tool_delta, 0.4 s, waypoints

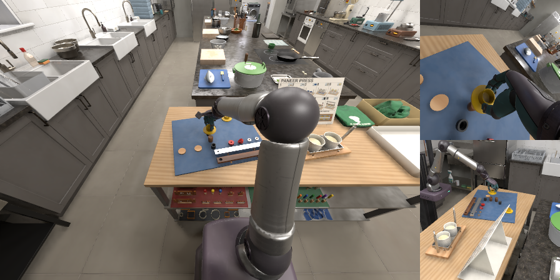R -2 542 591, 0 100 0, -38 -1 92, 32, tips 15 23 124, 24 70 125, 6 70 125, -10 42 56, -22 41 51. Base. Head 0 48. Camera 1511, 0 74 67, 100 0 0

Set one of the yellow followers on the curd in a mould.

R395441469500500511485t502520495i499490498m500490497r500500500l500500500 B500500500
